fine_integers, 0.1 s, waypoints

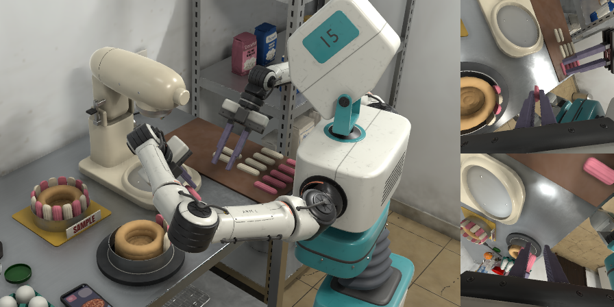R 399 8 161, 12 62 -78, -97 -8 -21, 32. L 410 171 176, -11 -58 -81, -37 -73 57, 12. Camera -344 1414 1204, 38 -75 -54, -88 -47 3
39927,771,16104,-19104,16401,4383,3211,40985,17143,17564,24600,-5264,164,1191

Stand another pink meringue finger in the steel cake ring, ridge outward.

39658,-5068,15104,-21648,14667,2981,3211,40922,19364,17564,24893,-8042,824,1171
